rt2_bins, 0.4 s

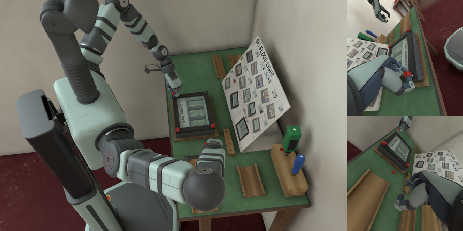R 372 -202 891, 0 0 -100, 62 78 0, 16, tips 14 19 91, 14 59 92, 6 36 62, -8 34 55. L 419 194 845, 0 0 -100, -12 99 0, 6, tips 15 -25 91, 15 -50 92, 5 -37 56, -8 -35 50. Base. Camera 39 -706 1869, 24 59 -77, 88 -46 -8

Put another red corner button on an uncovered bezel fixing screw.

0 128 128 128 128 128 128 204 128 128 128 128 128 128 128 128 128 128 128 128 128 128 123 128 128 128 255 128 128 128 128 128 128 128 128 128 128 128 128 128 128 128
